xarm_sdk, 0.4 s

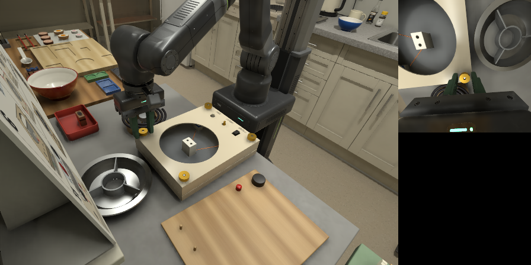R 621 67 934, 0 0 -100, 100 -5 0, 31. Base. Camera 841 507 1345, -53 -55 -65, -76 65 8
arm.set_servo_cartesian([621.4, 66.6, 933.6, 180.0, 0.0, 86.9])
arm.set_gripper_position(240)
base.move(0.0, 0.0, 0.0)

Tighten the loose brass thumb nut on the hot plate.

arm.set_servo_cartesian([621.3, 66.1, 933.6, 179.9, -0.1, 116.0])
arm.set_gripper_position(1)
